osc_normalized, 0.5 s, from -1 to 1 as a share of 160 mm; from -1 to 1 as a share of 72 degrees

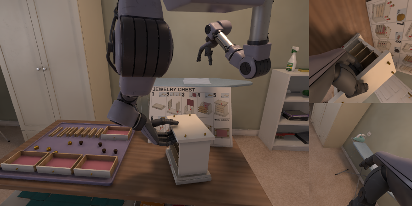R 448 -299 1189, 10 -6 -99, 99 8 10, 96, tips 15 -12 123, 26 103 125, 5 107 125, -11 40 66, -27 37 60. L 38 89 1005, -16 -99 4, -15 7 99, 22, tips 15 -27 124, 22 -67 125, 5 -61 123, -12 -63 121, -32 -67 110. Base. Camera -503 349 1329, 89 -29 -35, -32 -95 -2

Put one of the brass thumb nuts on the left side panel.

[0.000, 0.000, 0.000, 0.000, 0.000, 0.000, -1.00, 0.000, 0.000, 0.000, 0.000, 0.000, 0.000, 0.000, 0.000, 0.000, 0.000, 0.000, 0.000, 0.000, 0.000, 0.000, 0.147, 0.397, 0.036, 0.063, -0.063, -0.053, 0.47, 0.000, 0.000, 0.000, 0.000, 0.000, 0.000, 0.000, 0.029, -0.007, 0.002, 0.014, 0.000, 0.000, 0.000, 0.000, 0.000, 0.000, 0.000]
